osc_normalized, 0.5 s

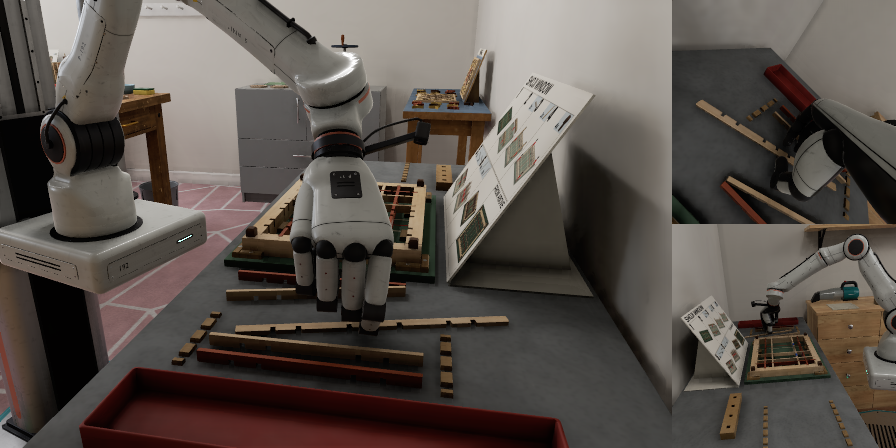R 711 -151 -3, 1 0 -100, 52 -85 1, 10, tips 25 44 155, 25 89 156, 9 62 106, -14 57 94, -31 55 85. Camera 929 -645 314, -43 84 -34, 89 46 0

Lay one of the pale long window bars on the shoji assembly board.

[-0.002, 0.001, -0.049, 0.000, 0.001, 0.013, 0.85, 0.000, 0.000, 0.000, 0.000, 0.000, 0.000, 0.000, 0.000, 0.000, 0.000, 0.000, 0.000, 0.000, 0.000, 0.000]
